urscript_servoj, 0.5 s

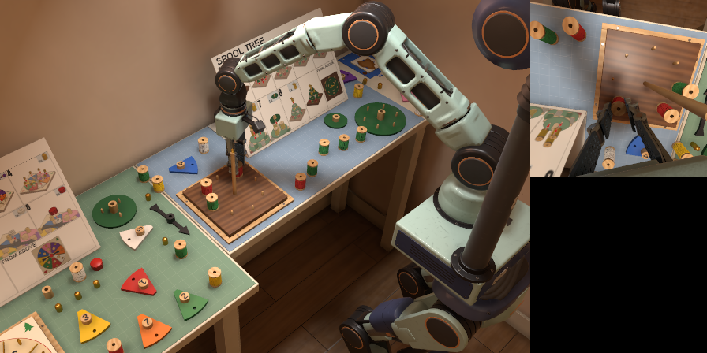R joints -16 49 14 79 -13 55 8, 563 246 62, -1 0 -100, -42 91 0, 29. Torso joints 332. Base. Camera -345 927 1125, 54 -46 -70, -65 -76 0
servoj([-0.2789, 0.8466, 0.2426, 1.3789, -0.2197, 0.9534, 0.1405])
rq_move(201)
set_torso([0.332])
set_base([0.000, 0.000, 0.0000])

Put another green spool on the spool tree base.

servoj([-0.2776, 0.8450, 0.2447, 1.3792, -0.2213, 0.9549, 0.1329])
rq_move(170)
